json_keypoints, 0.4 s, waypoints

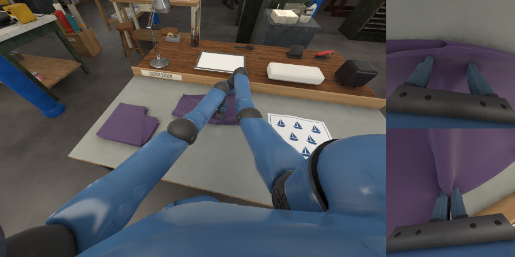R 761 -334 843, 29 30 -91, 37 84 40, 10. L 584 -249 844, 9 -3 -100, 41 91 0, 69. Base. Head -11 55. Camera 100 -14 1461, 56 -11 -82, -20 -98 0
{"right": {"points": [725.6, -370.9, 951.3, 754.9, -347.0, 836.4, 766.2, -321.6, 848.6]}, "left": {"points": [573.6, -244.8, 963.5, 601.9, -208.2, 844.1, 565.7, -289.7, 843.8]}, "base": [0.0, 0.0, 0.000], "head": [-0.197, 0.962]}

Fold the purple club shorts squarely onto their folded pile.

{"right": {"points": [725.9, -370.4, 948.0, 756.0, -344.6, 834.0, 765.6, -322.8, 844.4]}, "left": {"points": [574.5, -245.2, 960.0, 602.7, -208.5, 840.6, 566.5, -290.0, 840.3]}, "base": [0.0, 0.2, 0.000]}
